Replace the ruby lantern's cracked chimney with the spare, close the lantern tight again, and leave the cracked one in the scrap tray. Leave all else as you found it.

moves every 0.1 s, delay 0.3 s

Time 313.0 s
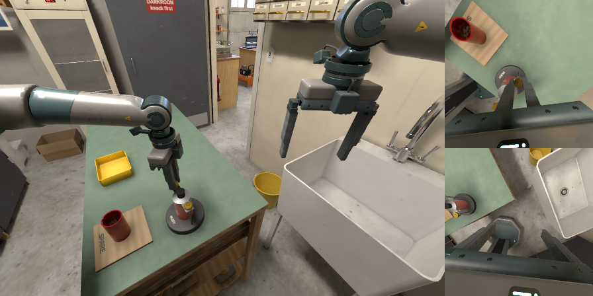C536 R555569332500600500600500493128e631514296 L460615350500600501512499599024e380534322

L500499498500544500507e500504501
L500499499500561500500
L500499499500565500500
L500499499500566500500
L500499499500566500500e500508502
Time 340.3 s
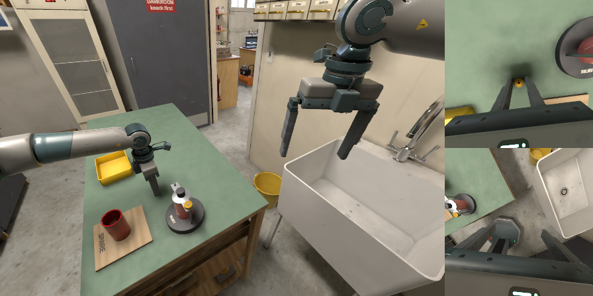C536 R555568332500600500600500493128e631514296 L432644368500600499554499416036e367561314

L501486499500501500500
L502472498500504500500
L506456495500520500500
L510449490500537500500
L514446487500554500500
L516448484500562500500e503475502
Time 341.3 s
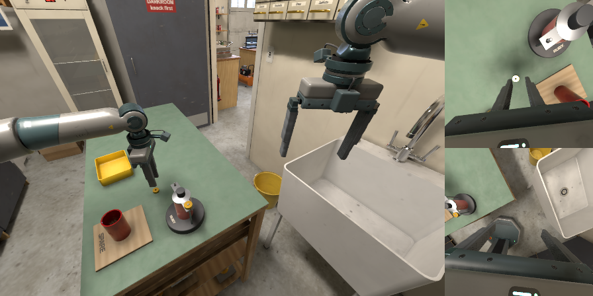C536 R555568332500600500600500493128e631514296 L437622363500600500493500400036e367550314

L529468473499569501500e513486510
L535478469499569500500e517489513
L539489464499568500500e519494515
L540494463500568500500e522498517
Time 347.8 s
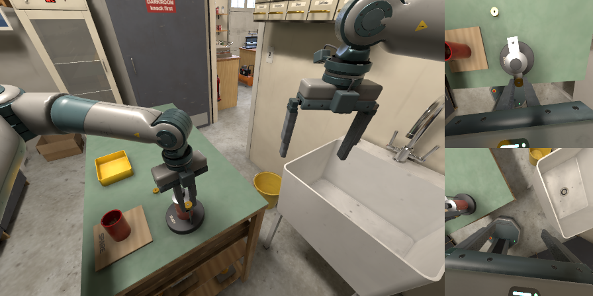C536 R555568333500600500600500493128e630514296 L474615329500600500576500565024e390539329

hold
hold
L500499499500521500510
L500499499500543500508
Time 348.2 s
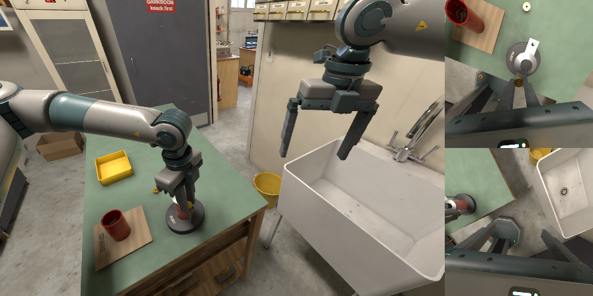C536 R555568333500600500600500493128e630514296 L474615329500600500545500589024e390537329

L500499499500560500500e499506501
L500499499500565500500
L500499499500566500500
L500499499500567500500
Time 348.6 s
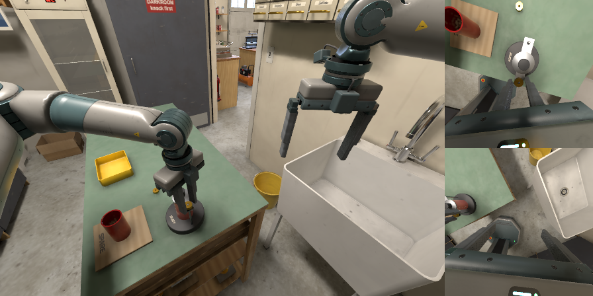C536 R555568333500600500600500493128e630514296 L474615329500600500568500573032e390539329

L499500499501567500500e499507501
L499500499500566500500
L499499499500566499500
L500499499500566499500e501508501
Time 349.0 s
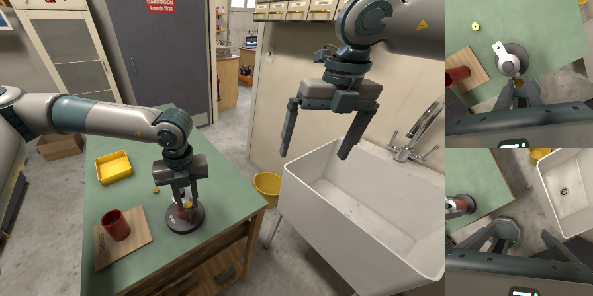C536 R555568332500600500600500493128e630514296 L475614329500600499599500514032e390540330

L500499499500566499500
L500500499500566500500
L500500499500567500500e500504501
L500499499501567500500
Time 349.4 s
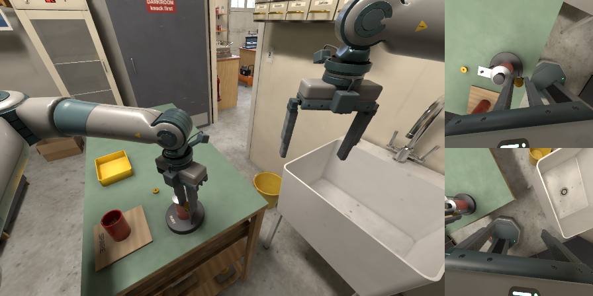C536 R555569332500600500600500493128e631514296 L474615329500600499574499433032e390543330

L500499499501567500500
L500499499500566500500
L499499499500566500500
L499499499500566500500e499506500
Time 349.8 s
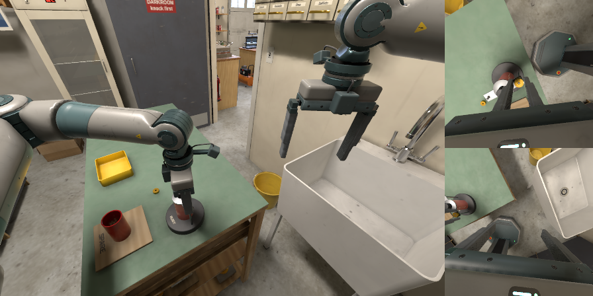C536 R555568332500600500600500493128e630514296 L474615329500600500505500400032e390544330

L500499499500566500500
L500499498500566500500
L500499499500566500500e501505501
L499500499500567500500
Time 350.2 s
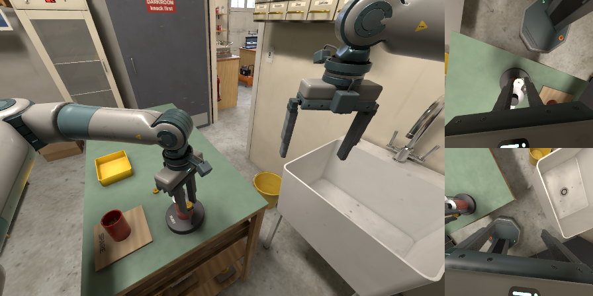C536 R555568332500600500600500493128e630514296 L474614329500600500434500425032e390546330

L499500499500567500500
L500500499500567500500e501506501
L500499499500566500500
L500499499500566500500
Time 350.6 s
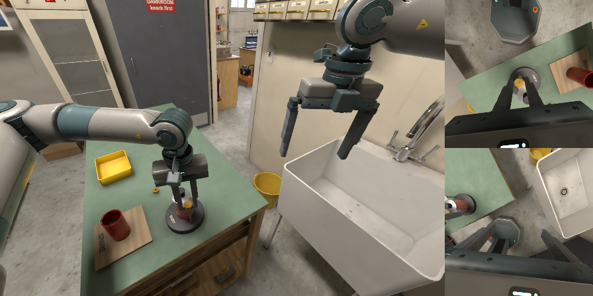C536 R555568332500600500600500493128e630514296 L474615329500600500400500493032e390549331

L500499499500566500500e502505501
L500499499501563500500
L500499499501545500500
L500499499501520500487
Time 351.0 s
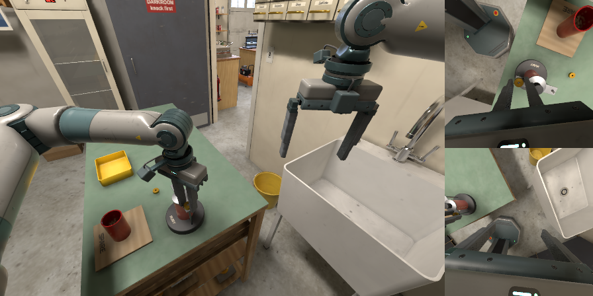C536 R555568332500600500600500493128e630514296 L474615329500600500418500558032e390550331

L499499499500485500500
L500499499500456500500e501496500
L500499499500438500500
L500499499500431500500
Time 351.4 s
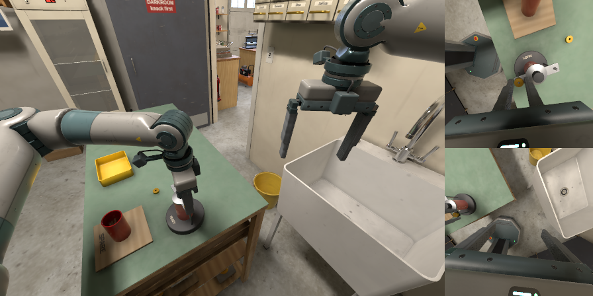C536 R555569332500600500600500493128e631514297 L474615329500600500462500592024e390551331

L500499499500429500493e501495500
L500499499500429500504
L500499498500429500500
L500499498500429500500e501495500
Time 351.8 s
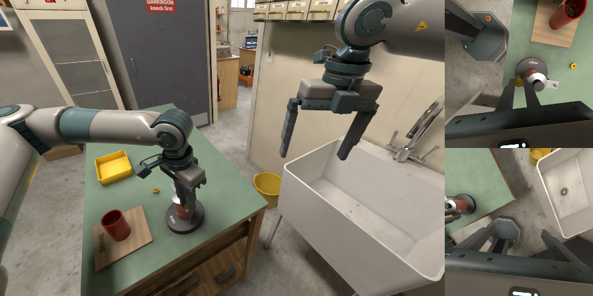C536 R555568332500600500600500493128e630514296 L474615329500600500417500556024e390550331

L500499498500429500500
L500499498500429500500e499492499
L500499498500429500500
L500499498500429500500
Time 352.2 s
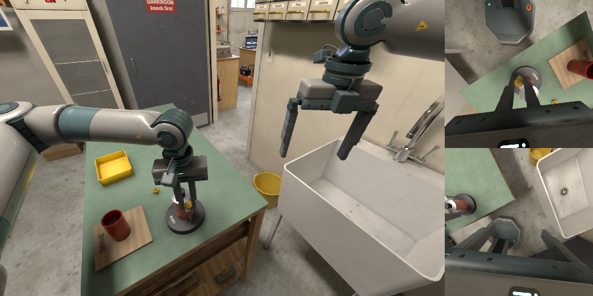C536 R555568332500600500600500493128e630514296 L474615329500600500403500476024e390548331

L500499499500429500500
L500499499500429500500e501495500
L500499499500429500500
L500499499500429500500
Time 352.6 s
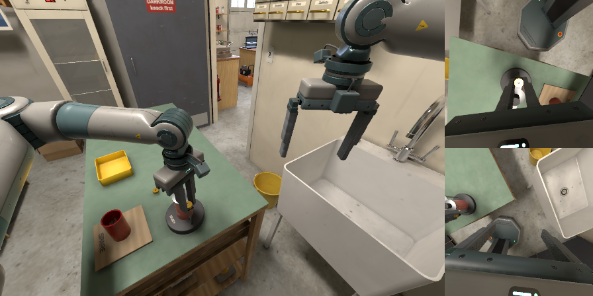C536 R555568332500600500600500493128e630514296 L474614329500600500452500412024e390545330

L500499499500429500500e500494499
L500499499500429500500
L500499499500429500500
L500499499500429500500e500494499
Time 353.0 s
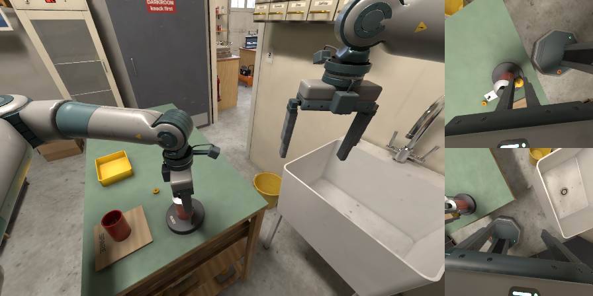C536 R555569332500600500600500493128e631514297 L474615329500600500542500409024e390544330

L500499499500429500500
L500499499500429500500
L500499499500429500500e501493499
L500499499500429500500
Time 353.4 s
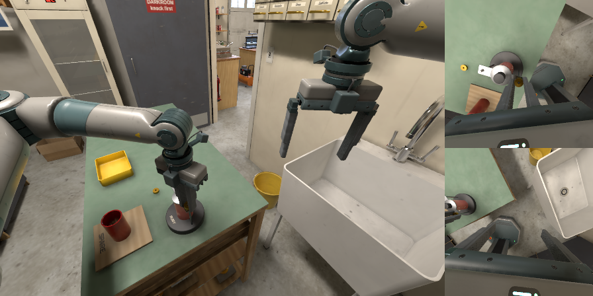C536 R555568333500600500600500493128e630514296 L474615329500600499596500470024e390541330

L500499499500429500500
L500499499500433500500
L500499499500452500500e503495500
L500499499500474500500
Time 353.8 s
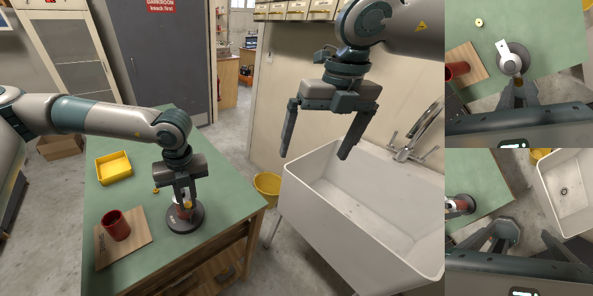C536 R555568333500600500600500493128e630514297 L474615329500600500586500551024e390539329

hold
hold
hold
hold
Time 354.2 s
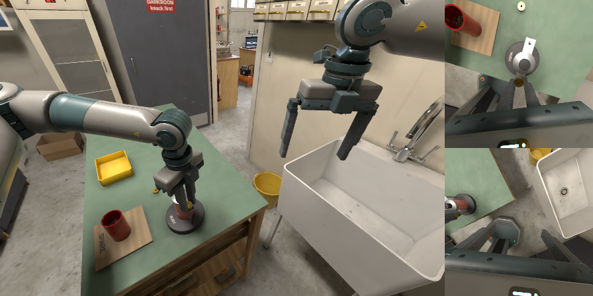C536 R555569333500600500600500493128e630514297 L474615329501600500549500587024e390537329

L500499499500523500510
L500499499500547500507
L500499499500565500500e499506501
L499500499501570500500
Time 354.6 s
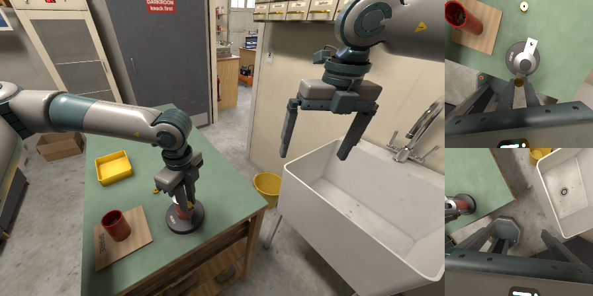C536 R555569332500600500600500493128e631514297 L474615329501600500549500587025e390537329

L500500499501570500500
L500499499501571500500
L500499499500571500500e501508502
L499499499500571500500
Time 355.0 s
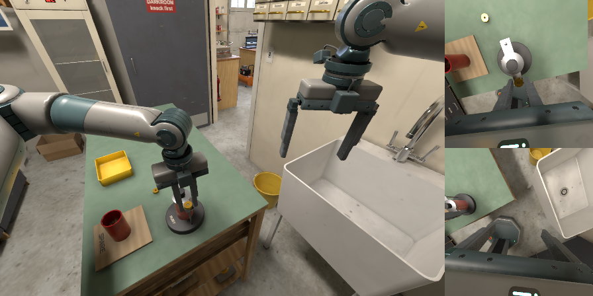C536 R555568332500600500600500493128e630514296 L474615329500600500594500533031e390539329

L500499499500571500500
L500500499500571500500e499506501
L500500499500571500500
L499499499500571500500
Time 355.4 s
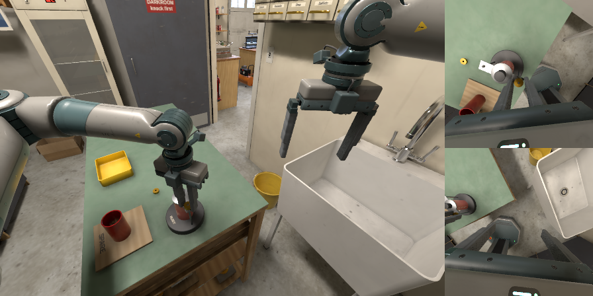C536 R555569332500600500600500493128e630514297 L474615329500600500583500444031e390543330

L500499499500571500500
L500499499500571500500e499506501
L500500499500571500500
L499499499500571500500
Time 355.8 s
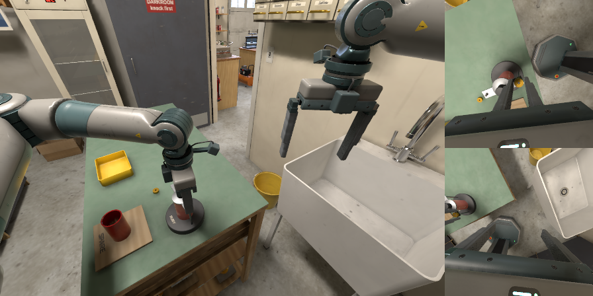C536 R555568332500600500600500493128e630514296 L474614329500600500514500401031e390544330

L500499499500571500500e500506501
L500499499500571500500
L500499499500571500500
L499500499500571500500e501507501
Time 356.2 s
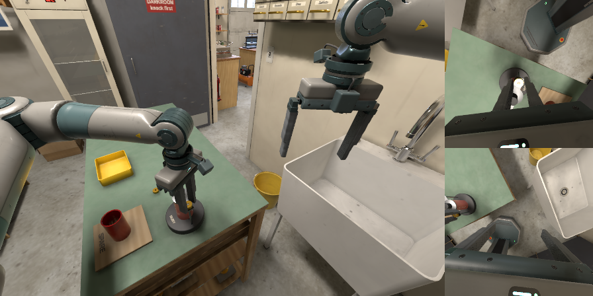C536 R555568332500600500600500493128e630514296 L474614329500600500436500423031e390546330

L499500499500571500500
L500499499500571500500
L500499498500571500500e499504500
L500499499500571500500
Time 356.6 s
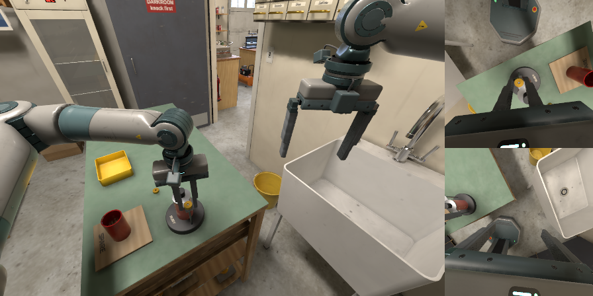C536 R555569332500600500600500493128e630514297 L474615329500600500400500496031e390549331

L500499499500570500500
L500499499500567500500
L500499499500548500500
L499500499500522500488
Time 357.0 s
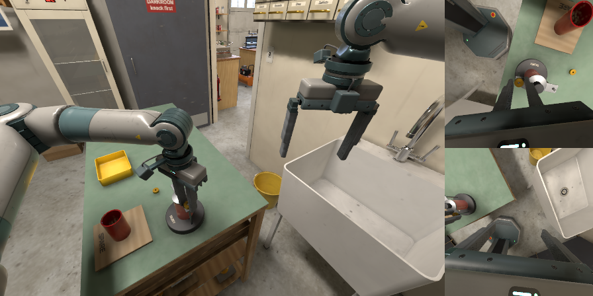C536 R555568332500600500600500493128e630514296 L474614329500600500423500563031e390549331

L500499499501485500500e500496500
L500499499501456500500
L500499499500438500500
L500499499500431500500e500495500
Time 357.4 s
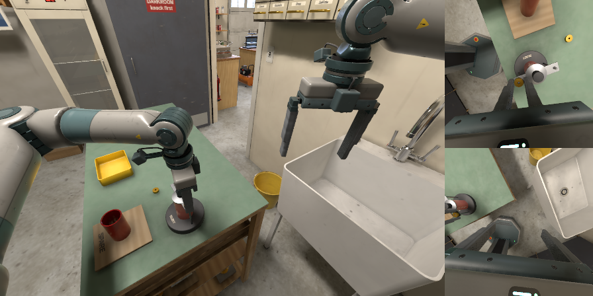C536 R555568332500600500600500493128e630514296 L474614329500600500462500593024e390551331

L500499499500429500493
L500499499500429500504
L500499499500429500500e501496500
L500499498500429500500
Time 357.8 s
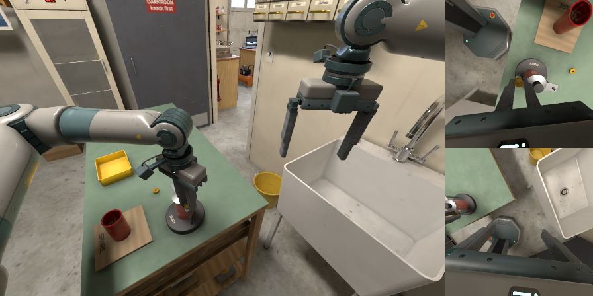C536 R555568332500600500600500493128e631514296 L474615329500600500407500538024e390549331

L500499498500429500500e499492499
L500499498500429500500
L500499498500429500500
L500499498500429500500
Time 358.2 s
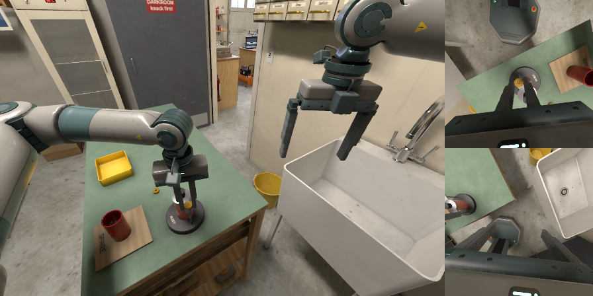C536 R555569332500600500600500493128e631514296 L474615329500600500410500457024e390548330

L500499499500429500500e501496500
L500499499500429500500
L500499499500429500500e499492499
R500500499 L500499499500429500500
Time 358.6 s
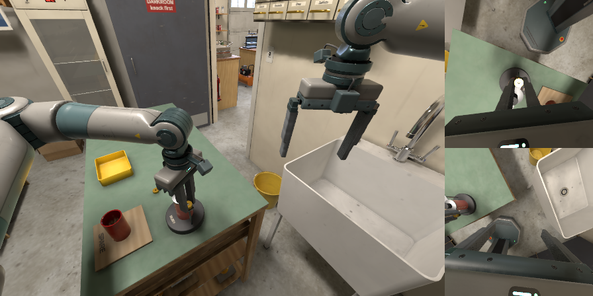C536 R555568332500600500600500493128e630514296 L474614329500600500461500408024e390546330

L500499499500429500500
L500499499500429500500
L500499499500429500500e499493499
L500499499500429500500
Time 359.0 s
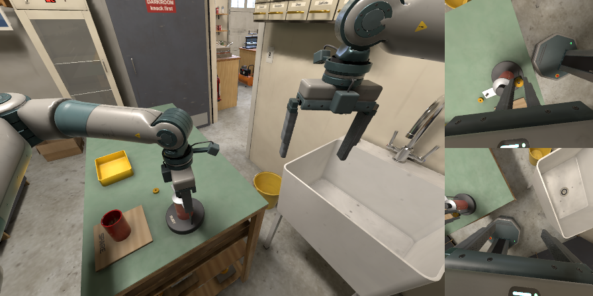C536 R555568333500600500600500493128e630514297 L474614329500600500551500414024e390543330

L500499499500429500500
L500499499500429500500
L500499499500429500500e500492499
L500499499500429500500
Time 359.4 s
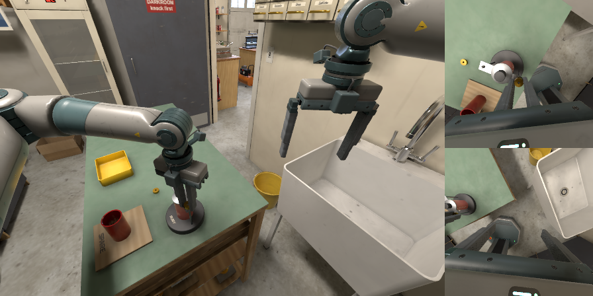C536 R555568333500600500600500493128e630514297 L474614329500600500595500470024e390541330

L500499499500429500500
L500499499500433500500
L500499499500452500500
hold
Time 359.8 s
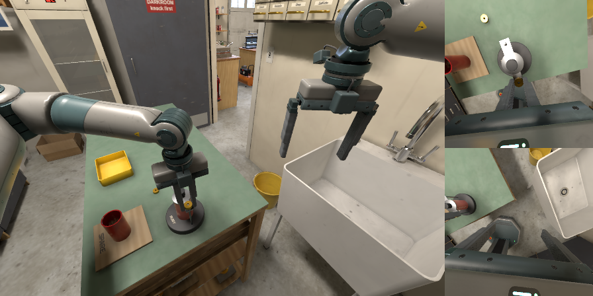C536 R555569333500600500600500493128e630514297 L474614329500600500581500559024e390538329

hold
L500499499500498500500
hold
hold
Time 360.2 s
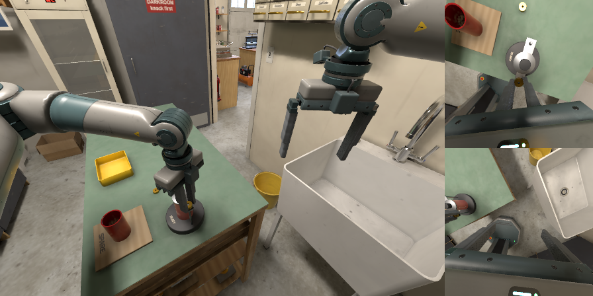C536 R555569333500600500600500493128e630514297 L474614329500600500550500587024e390538329

hold
L500499499500523500510e500499500
L500499499500546500507
L500499499500564500500
L500499499500570500500
